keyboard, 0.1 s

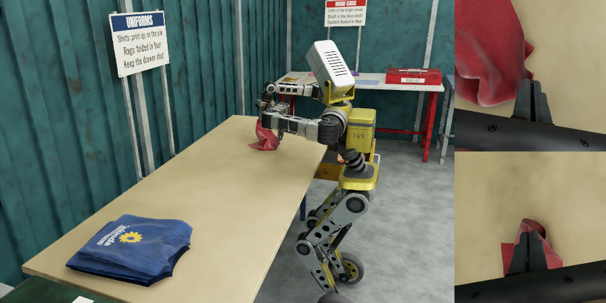R 176 664 2183, -27 95 13, 84 17 51, 2. L 271 733 2001, -3 94 33, 96 12 -26, 2. Base. Camera 1620, -2 37 93, 100 5 0

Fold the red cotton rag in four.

R> r6 s5 k1 e1 j1 x2 L> a6 r9 s8 j1
